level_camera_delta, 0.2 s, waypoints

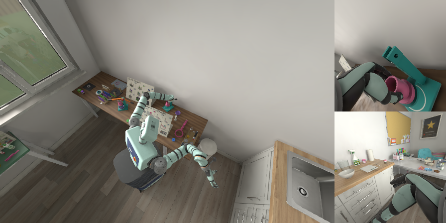R 369 988 116, 74 66 -12, -17 2 -99, 81, tips 13 -10 103, 18 89 104, 3 90 105. L 28 1234 1027, 0 100 0, 43 1 -91, 37, tips 15 -13 104, 17 -63 105, 3 -63 105. Base. Camera 1370, 1 82 58, 100 -2 0

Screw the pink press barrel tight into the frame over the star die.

R500500500500500500500t500500500 L499499500499545499486t499490499i500507499m501504499 B500499500
